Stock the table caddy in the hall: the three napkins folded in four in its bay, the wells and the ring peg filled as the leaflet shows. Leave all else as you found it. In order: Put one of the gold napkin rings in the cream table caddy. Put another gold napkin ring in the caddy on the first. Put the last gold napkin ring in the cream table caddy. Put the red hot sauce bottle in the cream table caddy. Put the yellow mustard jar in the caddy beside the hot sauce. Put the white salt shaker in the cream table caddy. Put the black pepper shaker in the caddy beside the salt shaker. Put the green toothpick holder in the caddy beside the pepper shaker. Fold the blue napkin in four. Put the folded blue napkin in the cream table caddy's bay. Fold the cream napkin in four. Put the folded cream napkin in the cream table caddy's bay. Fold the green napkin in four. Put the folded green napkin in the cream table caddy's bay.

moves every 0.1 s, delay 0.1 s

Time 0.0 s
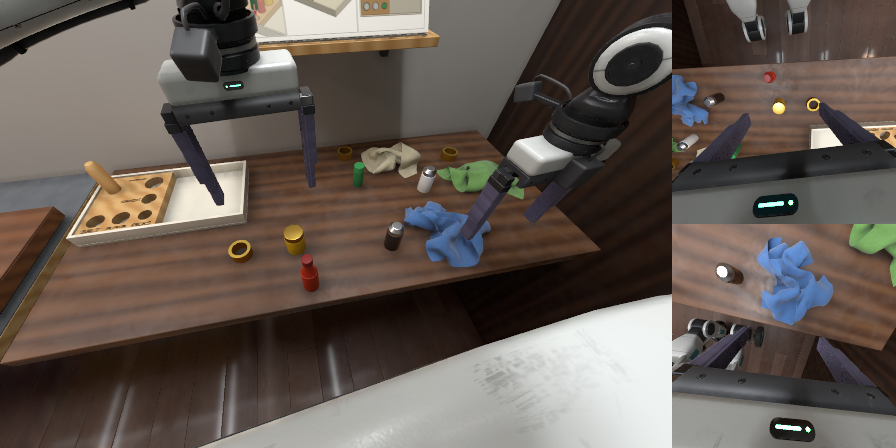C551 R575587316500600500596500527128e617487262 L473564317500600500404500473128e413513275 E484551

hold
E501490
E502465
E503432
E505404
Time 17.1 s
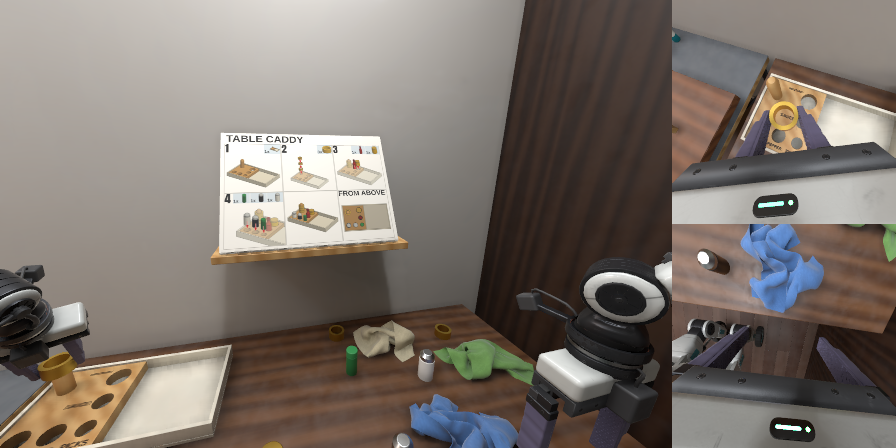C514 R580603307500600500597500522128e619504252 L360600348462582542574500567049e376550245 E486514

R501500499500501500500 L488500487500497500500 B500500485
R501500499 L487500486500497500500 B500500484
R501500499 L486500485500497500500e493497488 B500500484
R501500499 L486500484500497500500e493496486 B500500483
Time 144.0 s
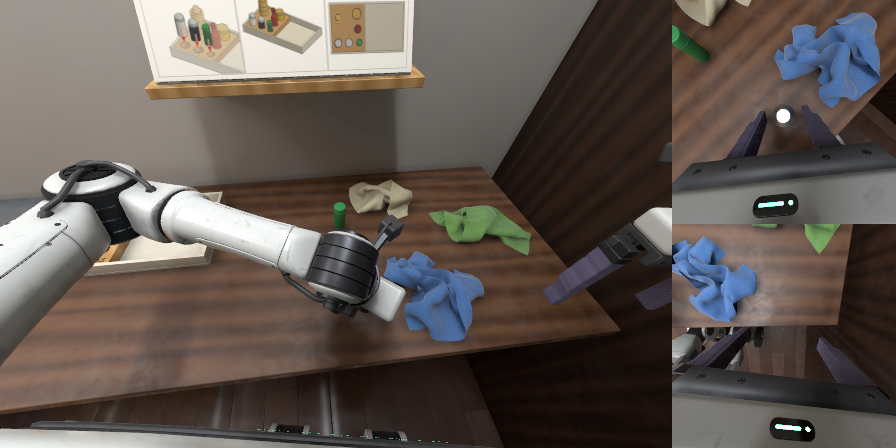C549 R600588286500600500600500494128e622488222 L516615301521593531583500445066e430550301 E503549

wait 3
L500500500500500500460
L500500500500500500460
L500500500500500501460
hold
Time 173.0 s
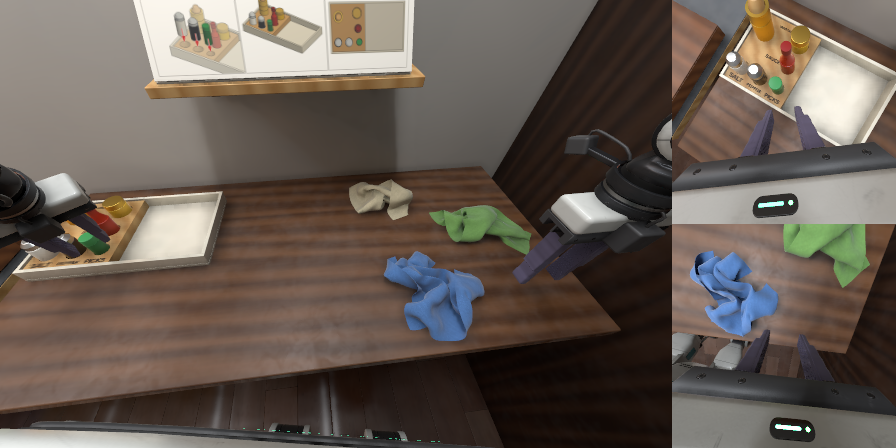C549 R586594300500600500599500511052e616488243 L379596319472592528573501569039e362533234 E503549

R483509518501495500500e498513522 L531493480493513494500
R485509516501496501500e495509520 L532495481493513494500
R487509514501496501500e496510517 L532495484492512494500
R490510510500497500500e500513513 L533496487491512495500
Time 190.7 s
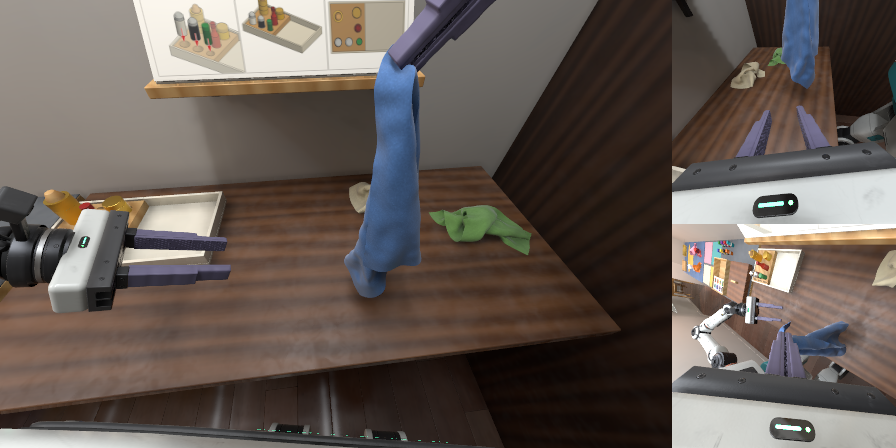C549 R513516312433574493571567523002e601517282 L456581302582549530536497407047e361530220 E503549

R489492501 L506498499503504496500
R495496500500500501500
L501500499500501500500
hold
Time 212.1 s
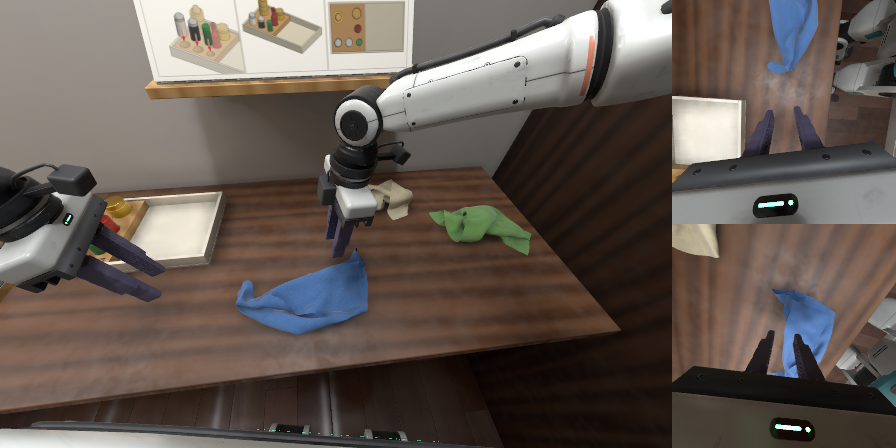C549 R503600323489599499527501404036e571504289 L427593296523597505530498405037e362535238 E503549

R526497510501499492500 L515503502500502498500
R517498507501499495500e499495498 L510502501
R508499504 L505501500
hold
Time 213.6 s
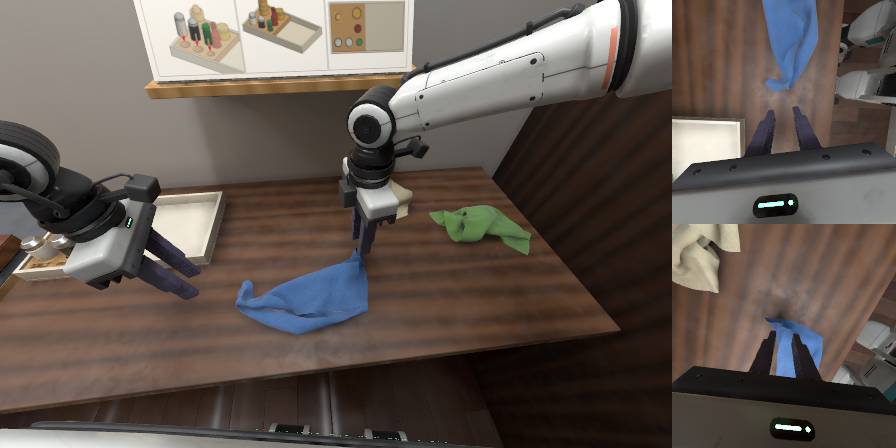C549 R513602322500600500526500403030e571502288 L437599299519598503528498404033e365540251 E503549

R495515475500504500500 L518518510498500508500
R495515476500504500500 L518518510499499508500
R496514478499504500500e492497500 L517517509499500507500
R496512480499503500500 L514515508499500506500
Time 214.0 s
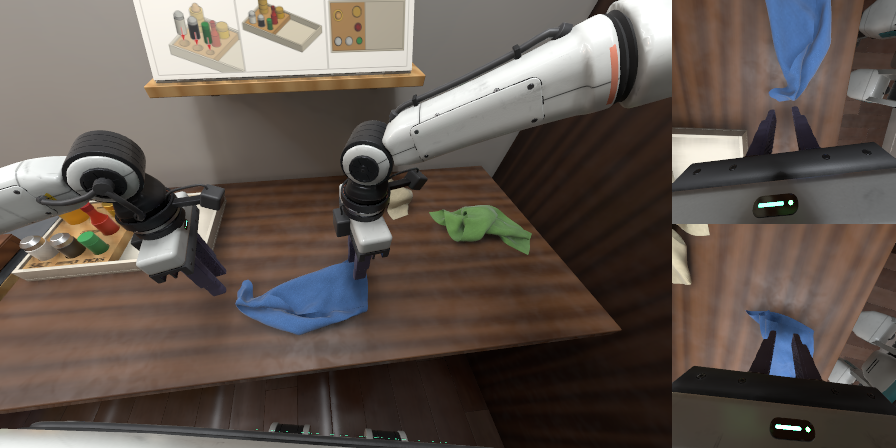C549 R510609311500600501520501402030e569501288 L445606304508600501529499404030e374546267 E503549

R497508486500502500500 L511511506500500504500
R498505491 L507507503500500503500
R499502495 L503503502
hold
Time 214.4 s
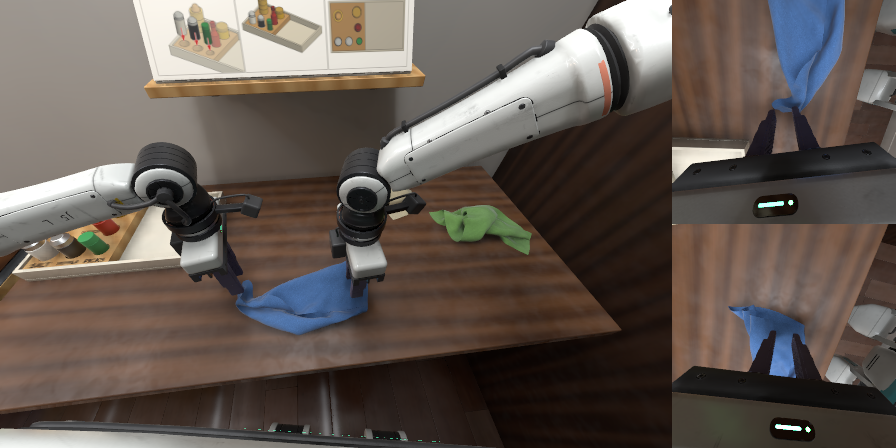C549 R509613304500600500517500401030e566500288 L450611306500600500529500404030e381550276 E503549

R500500500
hold
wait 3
R500502500 L500502500
R500504500 L500504500
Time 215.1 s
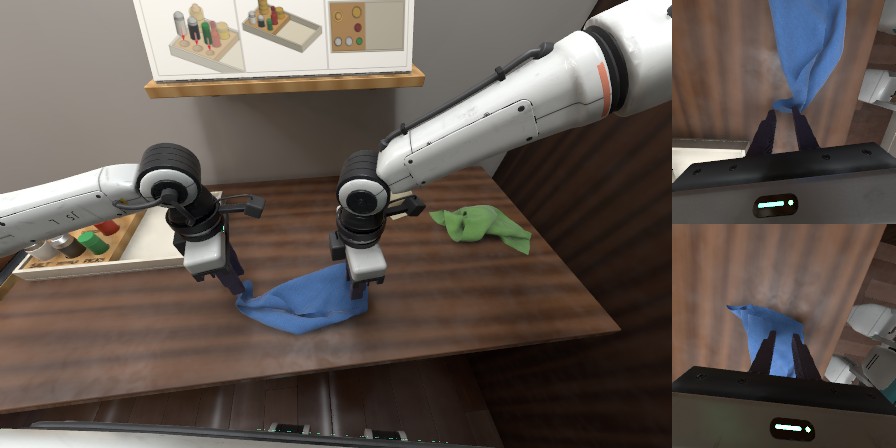C549 R509613304500600500517500401030e566500288 L450612307500600500529500404030e382551276 E503549

R500506501 L500508500
R500508501 L501511500
R500510500 L501512500
R500511500500501501500 L501513500
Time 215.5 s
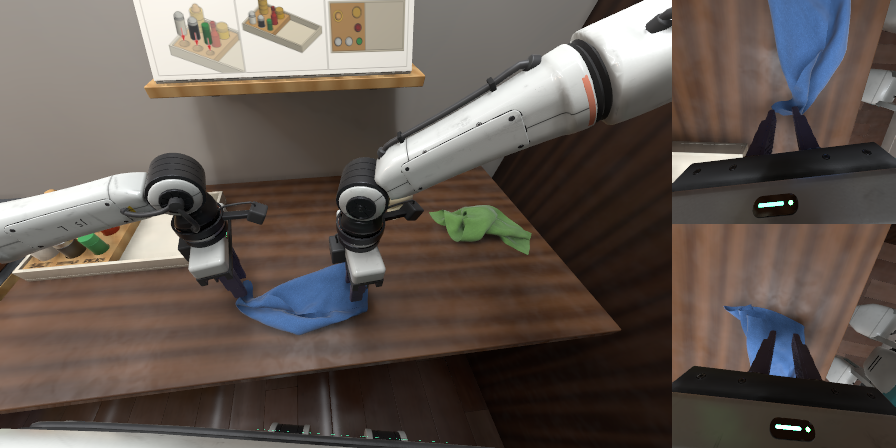C549 R509616304501600500517500401030e566501289 L450616307500600500529500404030e382552276 E503549

R501510501 L500513500
R501509501 L500512499
R500507500 L500509500
R500504500 L500505500
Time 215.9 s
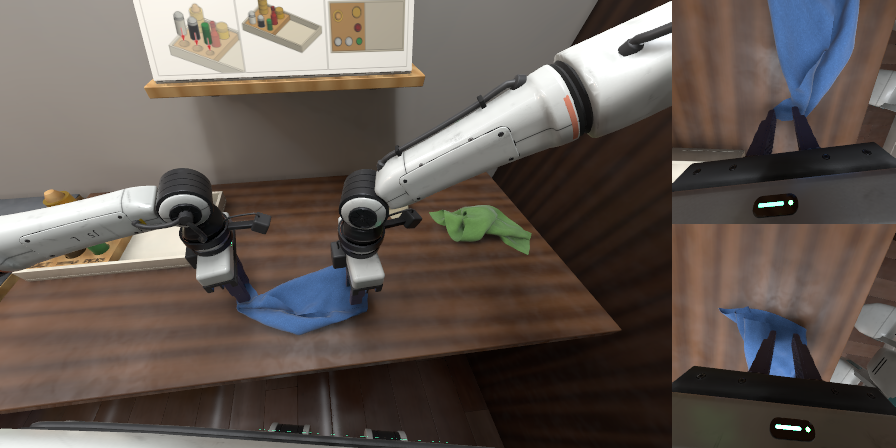C549 R509620304500600500516500401030e565504290 L450621306500600500529500404030e382554275 E503549

L501502500
hold
L500500500
hold
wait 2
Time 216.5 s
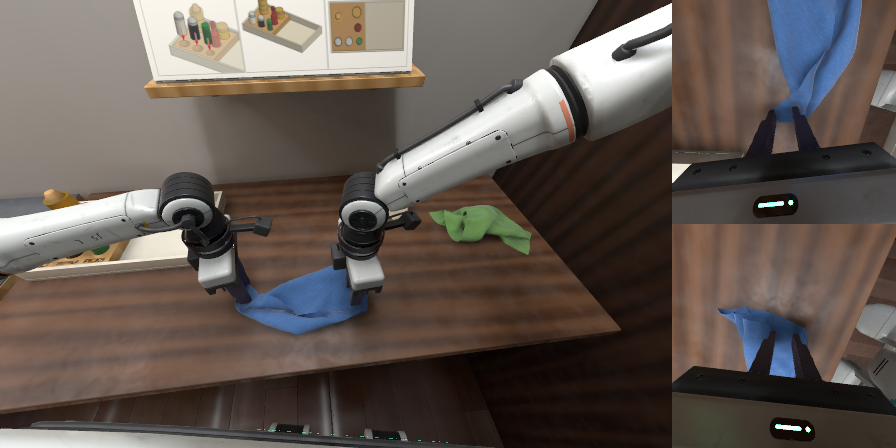C549 R509621304500600500516500401030e565505290 L451622306500600500529500404030e382555275 E503549

R500501500 L500501500
R500502500 L500503500
R500502500 L500503500
R500502500 L500503500
R500502500 L500503500
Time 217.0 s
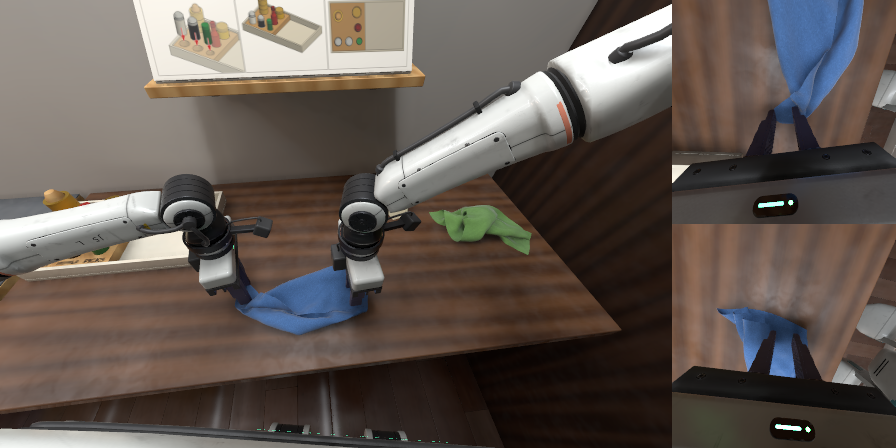C549 R509622304500600500516500401030e565505290 L451623306500600500529500404030e382555275 E503549

R500502500500500500494 L500503500500500500494
R500502500 L500503500
R500502500500500500493 L500504500
R500502500
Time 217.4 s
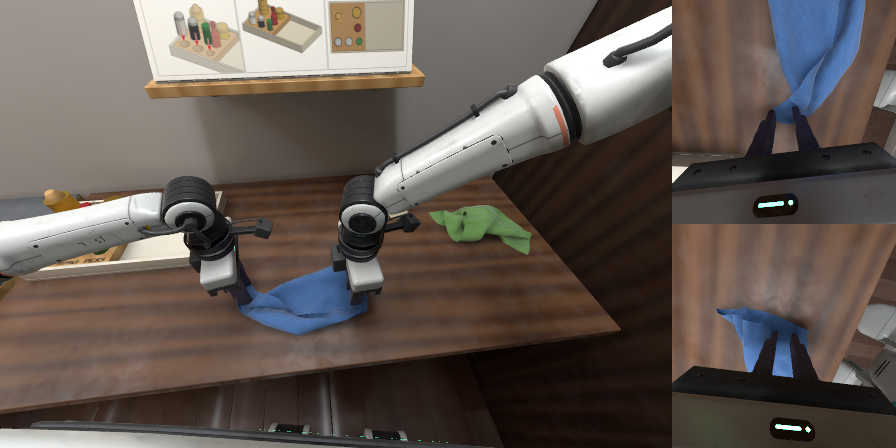C549 R509623304500600500516500401023e564506291 L451624307500600500529500404030e382555275 E503549

R500503500
L499503500500500500500
R499502500500500500496 L499503500500500500495
R499502500
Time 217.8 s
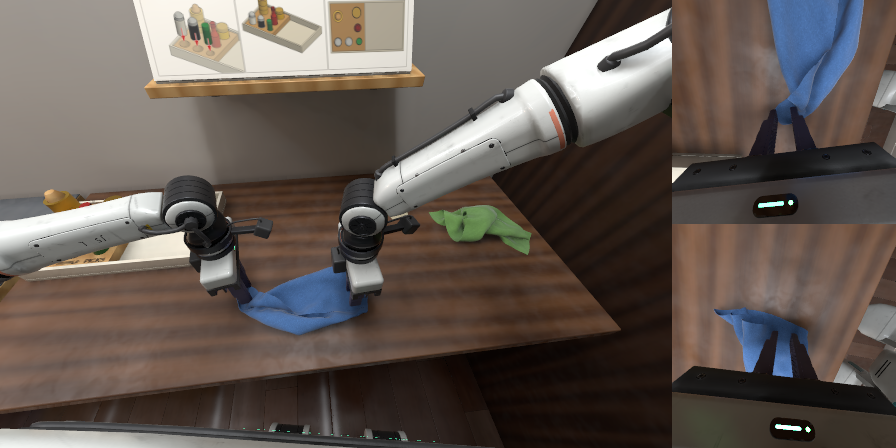C549 R509623304500600500516500401018e564506291 L451624306500600499529499404020e382555275 E503549

R500502501 L499502501
R500503501
R500502500500500500495 L499503501500500500495
hold
R500502501
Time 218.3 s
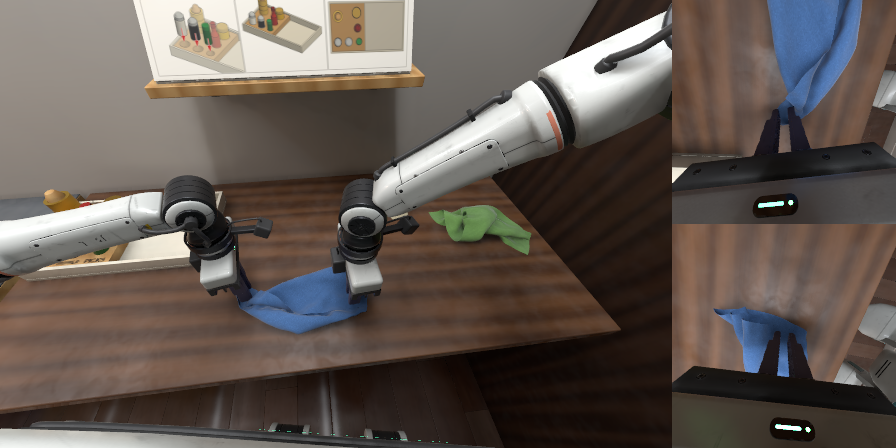C549 R509624304500600500516500401014e564506291 L451624307500600499529499404015e382555275 E503549

hold
R500502501500500500496 L499504500501500500495
L499503500
R500502501500500500497 L499503500500500500497
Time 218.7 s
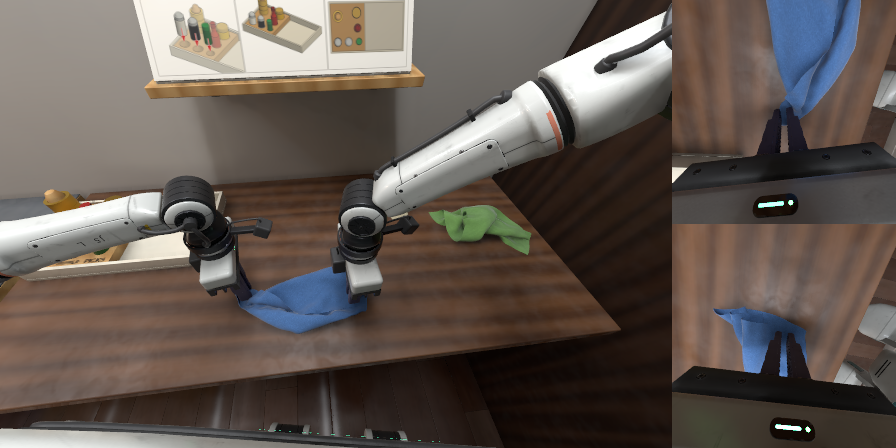C549 R509624304500600500516500401010e564507291 L451624307501600500529500404010e382555275 E503549

hold
R500502501500500500504 L499504500500500501504
hold
hold
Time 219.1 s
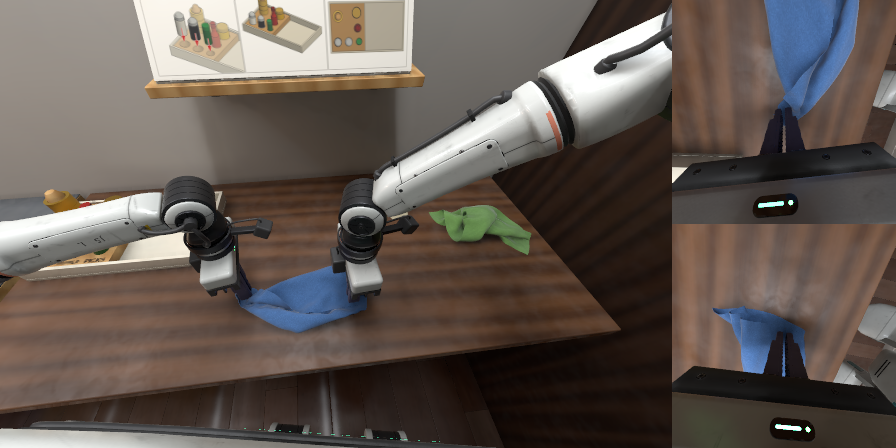C549 R509624304500600500517500401005e564507291 L451624307500600500529500404007e382555275 E503549

L499503500
R501501500500500500497 L499503500500500500497
hold
R500502501
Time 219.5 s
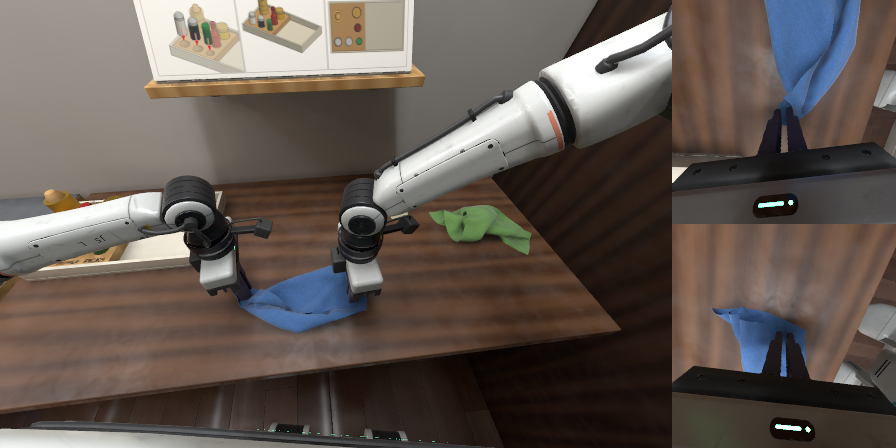C549 R509624304499600500517500401008e564507291 L451624307500600500529500404003e382555275 E503549

R500502501500500500506 L499503500500500500504
hold
hold
L499503500500500500495
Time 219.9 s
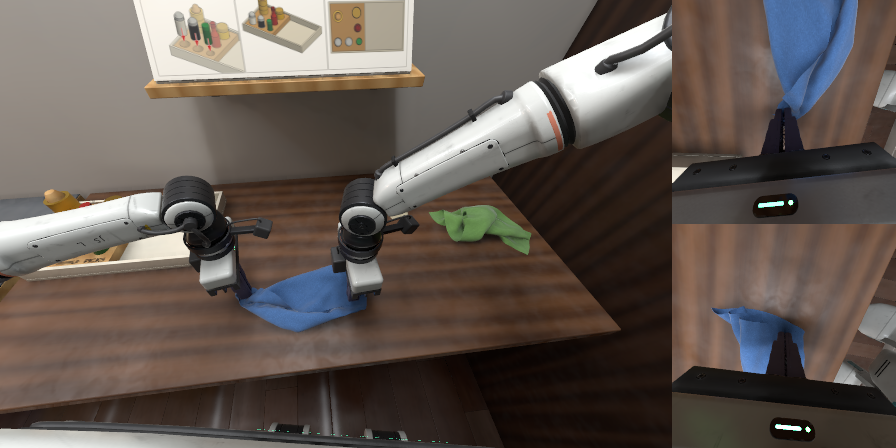C549 R509624304499600499517500401002e564507291 L451624307501600500529500404005e382555275 E503549

hold
R501502500501500500495
hold
hold
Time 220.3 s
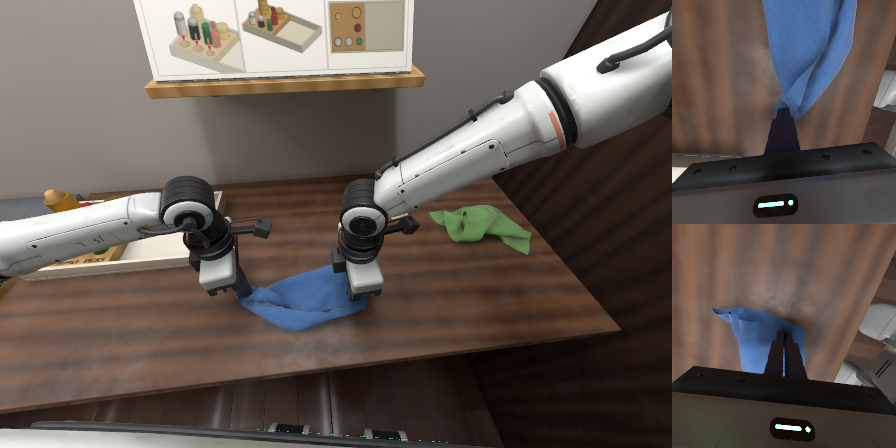C549 R509624305499600500517501401003e564507291 L451624307501600500528500404000e382555275 E503549

hold
L499504500
hold
L499503500
R500503500
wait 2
R500500500 L499501500
R501497500 L499498499
R501492500 L498493499
R501487499500500499500 L499487500500500501500
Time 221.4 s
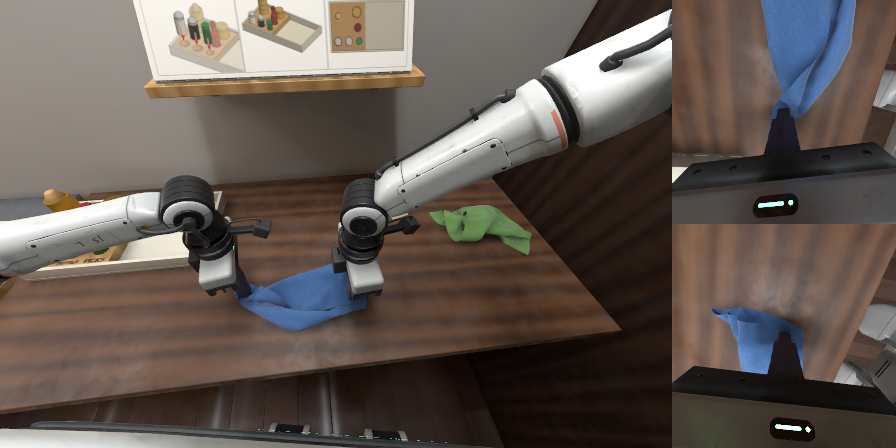C549 R509623304499600500516500401000e565505290 L450623306501600500529500404000e382554274 E503549

R502484499 L499483500
R502482499 L499482499
R502481499499500500500 L498482499
R502482499 L498482499
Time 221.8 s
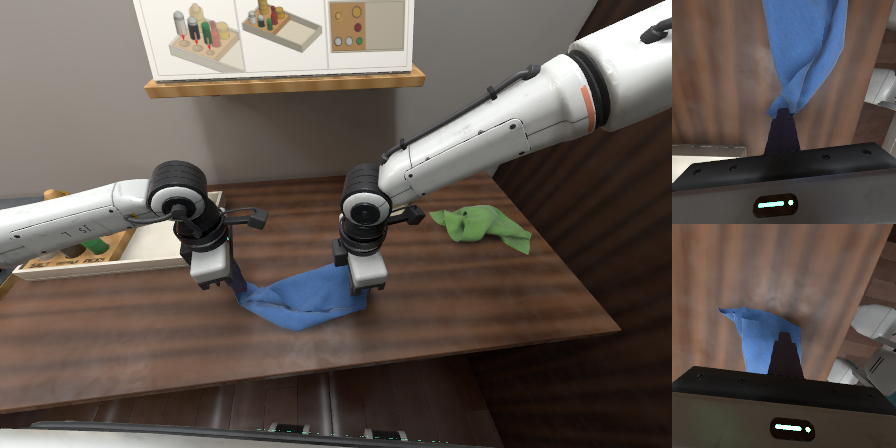C549 R510615304500600500516500401000e568501288 L450615306500600500528500404000e381552275 E503549

R502484499 L499484499
R502486499 L499486499500499501500
R501489499 L499490500
R500493500 L499494500
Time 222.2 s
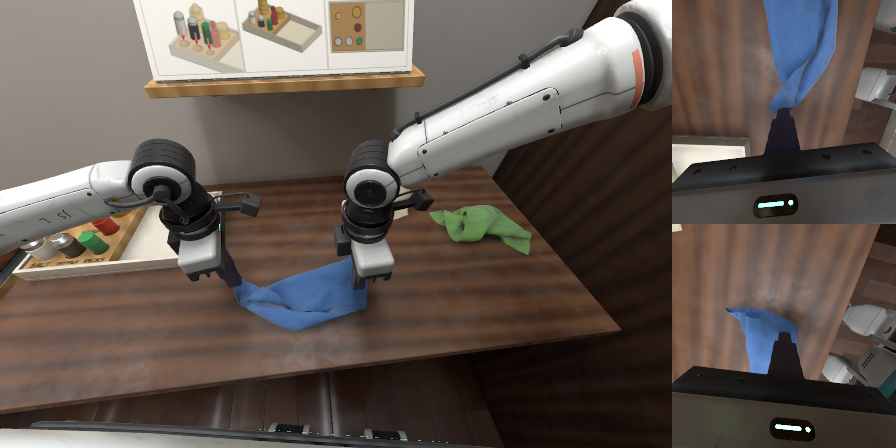C549 R511608303500600500517500401000e571498286 L449608306499600500529500404000e381549276 E503549

L500497500
L500499500
hold
hold
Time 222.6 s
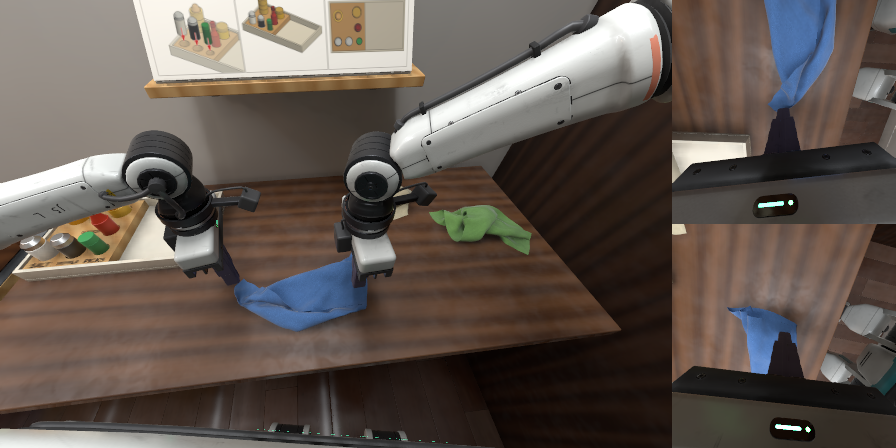C549 R511607303500600500517500401000e571498286 L449607306499600500529500404000e381549276 E503549

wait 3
R500501500500500499512 L500501500500498500512
R499502501500500499524 L501503500500496500523
R498504503500500500500e495500501 L502505501500493499500
R498506504500499501537 L502506501500490499535
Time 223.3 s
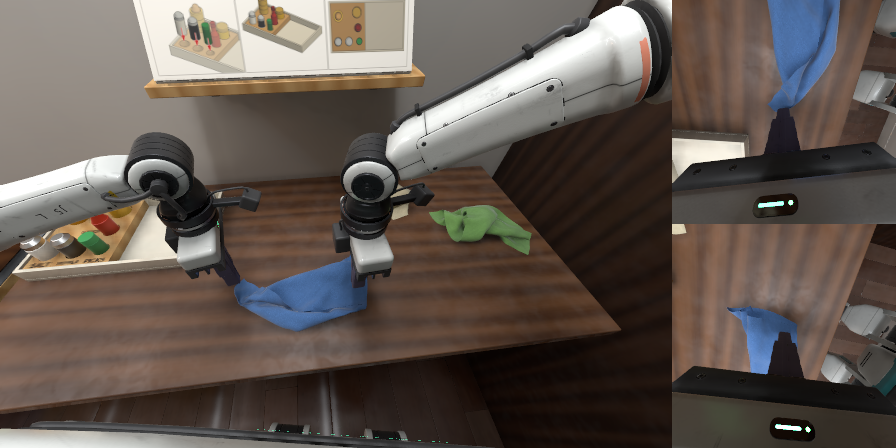C549 R510608304501600500517499401003e570498287 L449608306499600500533500406005e381549276 E503549

R497508504 L502507501500487500500
R497509505500500500510 L503508501500486500509
R497508506 L503508501500485500500
R496508505501500500500 L502508501500486500500
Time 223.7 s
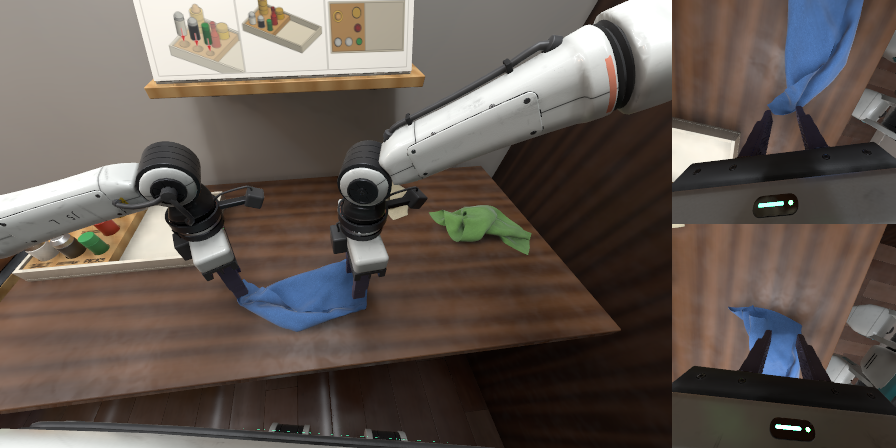C549 R509611306501600499517499401046e568500288 L450611306500600500552500414044e382551276 E503549

R497510504 L502509501500488500500
R498511503 L501511501500491499500
R499512502 L501513500500494499500
R499513501 L500513500500497500500
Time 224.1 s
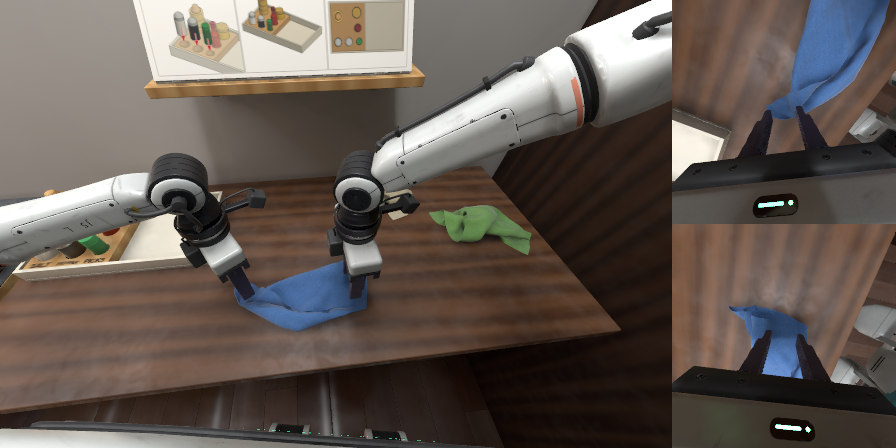C549 R508616308501600500517500401046e566503289 L451616307501600499565499424044e383553276 E503549

R500513500 L501513500
R500511500 L500511500
R500508500 L500508500
R500506500 L500506500
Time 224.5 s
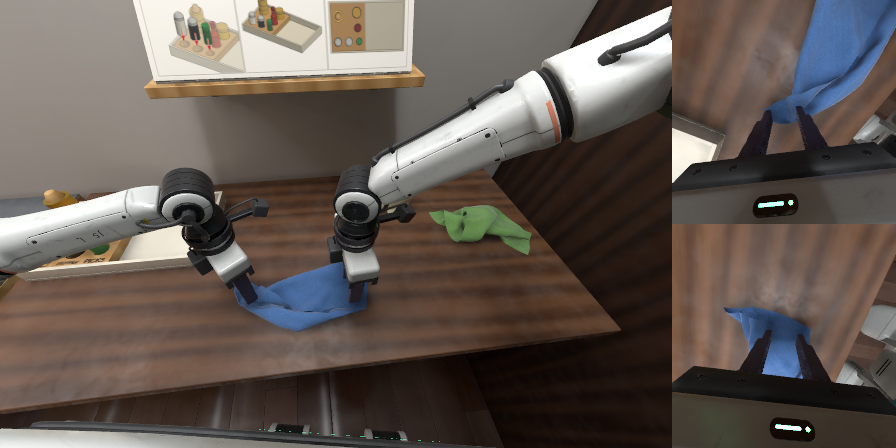C549 R508621308501600500517500401046e564506291 L451621307500600499566499425044e383556275 E503549

hold
hold
hold
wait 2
R500501500 L500501500
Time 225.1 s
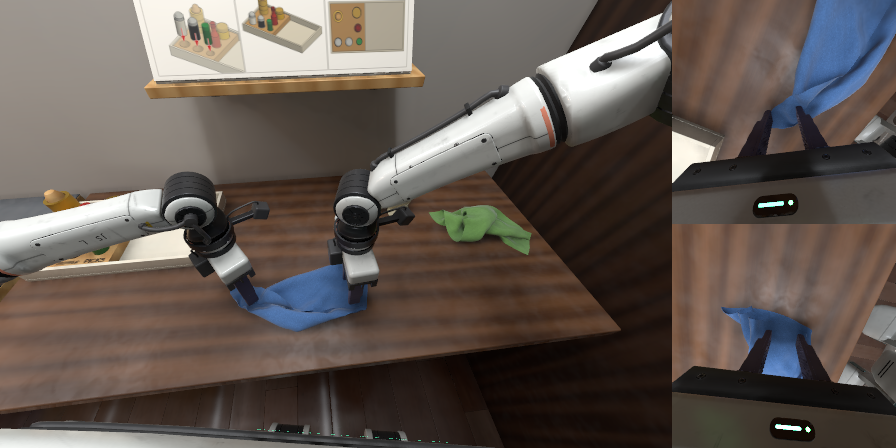C549 R508622308500600500517500401046e564507291 L451622307500600499566499425044e383556275 E503549

R500503500 L500503500
R500504500 L500505500
R500504500 L500505500
R500504500 L500504500
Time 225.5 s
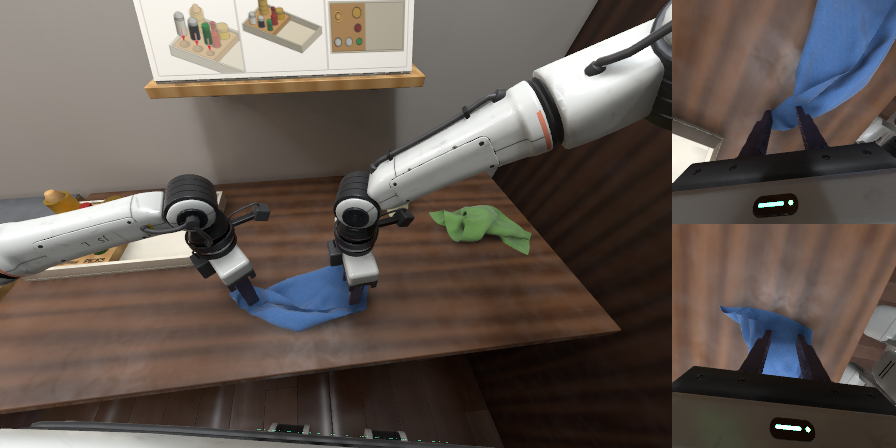C549 R508623308500600500517500401046e564508292 L451623307501600499566499425044e383557275 E503549

R500504500500500500495 L500504500500500500495
R500505500
hold
hold
